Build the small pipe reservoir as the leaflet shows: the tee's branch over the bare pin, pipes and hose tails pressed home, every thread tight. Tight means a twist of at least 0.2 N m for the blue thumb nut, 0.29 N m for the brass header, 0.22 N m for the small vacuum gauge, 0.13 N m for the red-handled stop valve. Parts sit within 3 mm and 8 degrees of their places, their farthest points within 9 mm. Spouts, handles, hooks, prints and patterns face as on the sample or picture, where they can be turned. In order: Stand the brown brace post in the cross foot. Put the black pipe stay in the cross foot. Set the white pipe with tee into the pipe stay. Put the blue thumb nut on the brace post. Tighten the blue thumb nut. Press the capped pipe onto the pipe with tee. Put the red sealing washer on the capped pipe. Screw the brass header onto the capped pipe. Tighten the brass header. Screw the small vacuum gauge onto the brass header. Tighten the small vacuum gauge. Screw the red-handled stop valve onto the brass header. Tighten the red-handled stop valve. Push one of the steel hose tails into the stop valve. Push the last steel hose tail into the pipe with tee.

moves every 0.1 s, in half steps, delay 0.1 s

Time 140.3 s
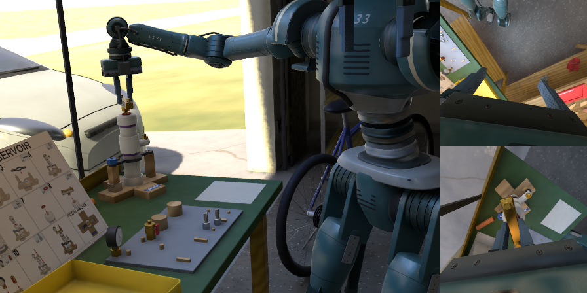C516 R426579662501600501592499539021e497546669 L559529472499600500548500412110e622506444

R500508500
R500508500
R500508500498502499500
R500508500498516499500
R500508500500532500500
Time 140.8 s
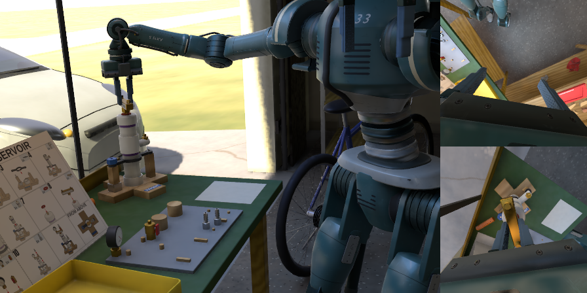C516 R426580662501600501593499537021e497546670 L559529472499600500548500412110e622506444

R500508500498540499500
R500508500498538499500
R500508500500524500500
hold
hold
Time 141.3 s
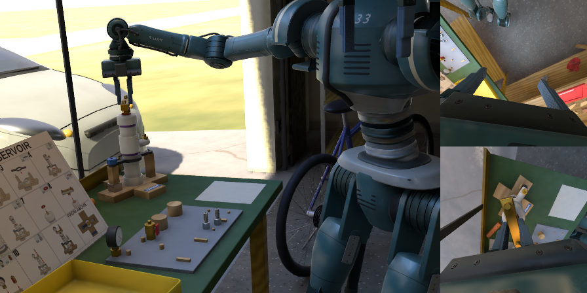C516 R426580662501600501599499510021e497546669 L559529472499600500548500412110e622506444

R500504500
R500500500
R500496500
R500494500
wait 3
R500500500499520502500
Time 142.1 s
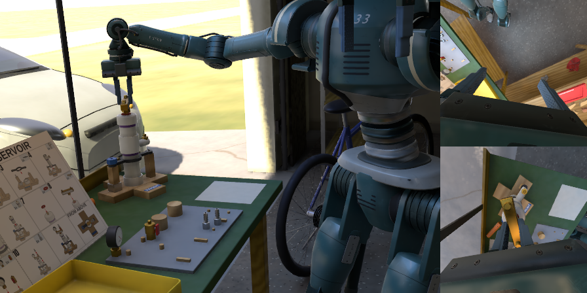C516 R426580662501600501599499510021e497546669 L559529472499600500548500412110e622506444

R500504500499544502500
R500504500498572499500
R500504500498588499500
R500504500499580502500
R500504500499560502500
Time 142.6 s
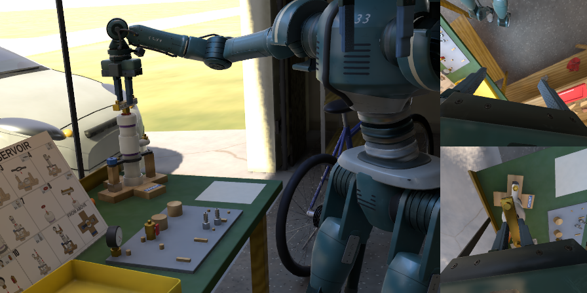C516 R426580662501600501590499457021e497547669 L559529472499600500548500412110e622506444

R500504500497532501500
R500502500497510501510
R500502500499502502508
hold
hold
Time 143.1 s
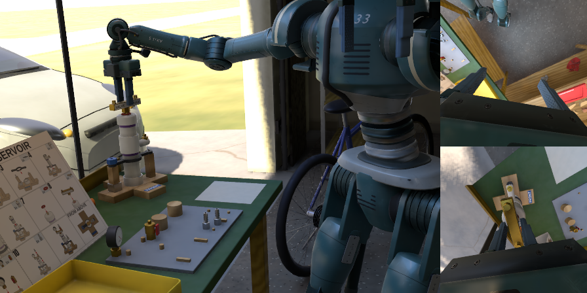C516 R426580662501600501579500439029e497547669 L559529472499600500548500412110e622506444

R500496500498498499500
R500478500
R501460498
R505466496e501484503
R513486491500500500471e512484515
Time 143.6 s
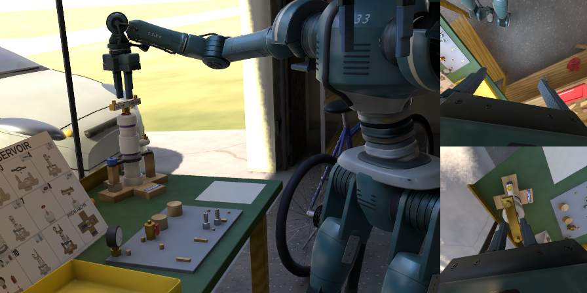C516 R426575662501600500580499440029e496546668 L559529472499600500548500412110e622506444

R528498478e530480531
R544506469e538470541
R538514470
R524522477
R509528487
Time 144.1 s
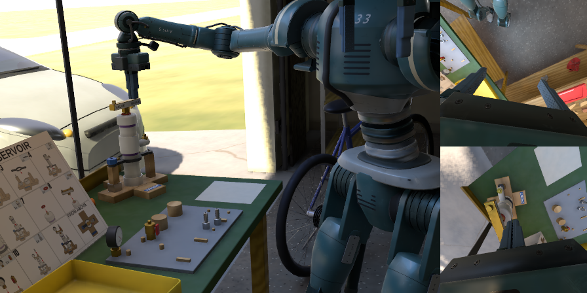C516 R434576656501600501580500440000e502540676 L559529472499600500548500412110e622506444

R499528494
R498518499
hold
R500500500
hold
R497500498500498500500
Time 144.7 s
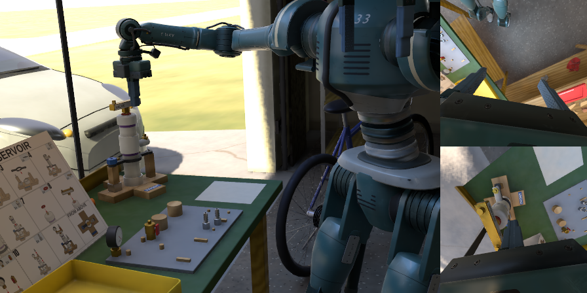C516 R434580655501600501580500440000e504540677 L559529472499600500548500412110e622506444

R486500489500488500500
R472500480500476500500
R456500479500466500500
R444500488502460501500
R431502511502452501500
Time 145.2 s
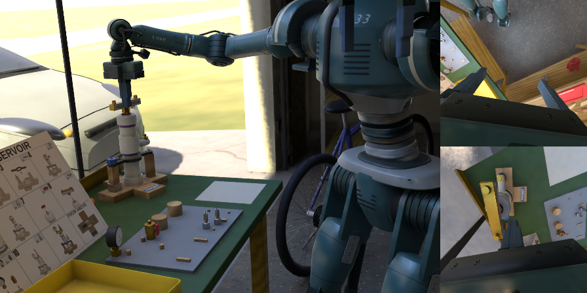C516 R427580651501600500590499456000e498545671 L559529472499600500548500412110e622506444

R426500534502446501500
R444500562502442501500
R472500582502440501500
R508500588502440501500
R539502580502440501500
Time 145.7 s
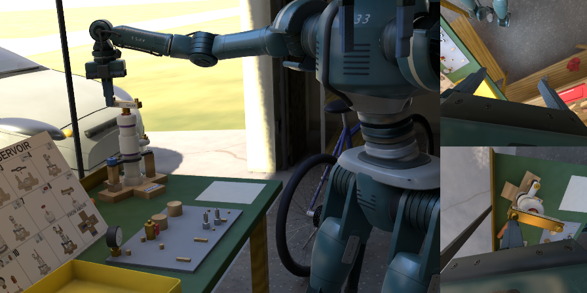C516 R415580664502600500600498506000e487543658 L559529472499600500548500412110e622506444

R565504554501442503500
R581500526499440502500
R585498486500440500500
R578498452501440498500
R554502423499440497500
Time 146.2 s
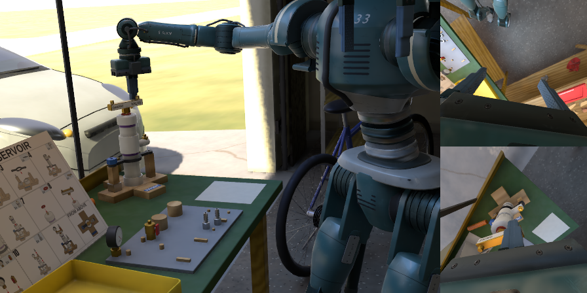C516 R433580672500600501583499556000e505537677 L559529472499600500548500412110e622506444

R521502411497442498500
R484502414498440499500
R451500428500442500500
R425500454500442500500
R414500486500442500500
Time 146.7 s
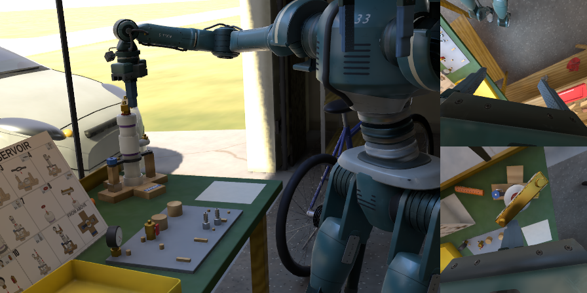C516 R431581652501600501542499591000e502540675 L559529472499600500548500412110e622506444

R418500521500440500500
R432502551500440500500
R461502577502442501500
R491500589502442501500
R526500585501442503500
